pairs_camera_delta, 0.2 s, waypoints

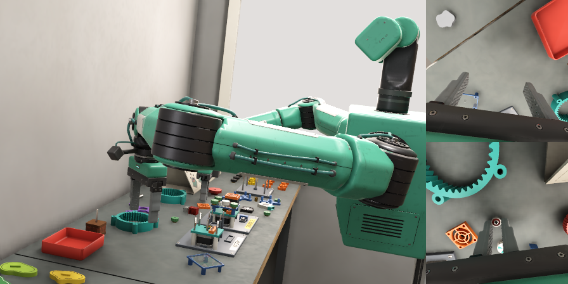R -32 192 1844, -10 98 15, 18 -13 98, 15. L -162 161 1231, -10 98 16, -54 -19 82, 90. Base. Camera 493, 10 -98 -15

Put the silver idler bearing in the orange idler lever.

R: position x=+5 y=-38 z=-13 rotation rx=+0.0 ry=-0.5 rz=-0.1 grip=-6 | L: position x=+0 y=+0 z=+0 | base forward=+0 left=+0 turn_left=+0.0
